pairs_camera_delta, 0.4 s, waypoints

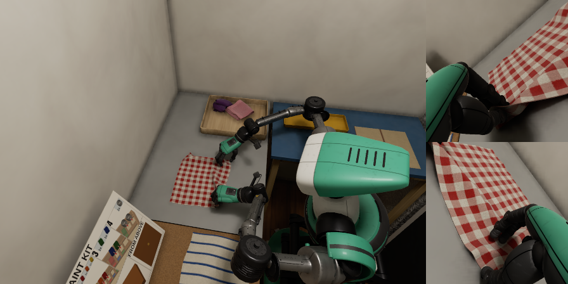R 66 97 1334, -12 72 69, -91 20 -37, 42, tips 15 20 124, 24 76 125, 6 77 125, -10 40 66, -21 39 59. L 17 251 1175, -40 56 72, 88 47 12, 0, tips 14 -41 125, 24 -49 125, 6 -48 125, -10 -43 56, -22 -42 51. Base. Camera 1861, 0 -68 -73

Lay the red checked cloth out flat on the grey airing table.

R: position x=+0 y=+2 z=+3 rotation rx=-0.1 ry=+0.0 rz=+0.0 grip=+7 thumb thumb_x=+0 thumb_y=-7 thumb_z=+1 index index_x=+0 index_y=+0 index_z=+0 middle middle_x=+0 middle_y=+0 middle_z=+0 ring ring_x=+0 ring_y=+0 ring_z=+0 little little_x=+0 little_y=+0 little_z=+0 | L: position x=+4 y=+0 z=-1 rotation rx=+0.0 ry=+0.0 rz=+0.0 thumb thumb_x=+2 thumb_y=-12 thumb_z=-7 index index_x=-1 index_y=+0 index_z=-2 middle middle_x=+0 middle_y=-1 middle_z=-4 ring ring_x=+0 ring_y=+1 ring_z=+3 little little_x=+1 little_y=+1 little_z=+3
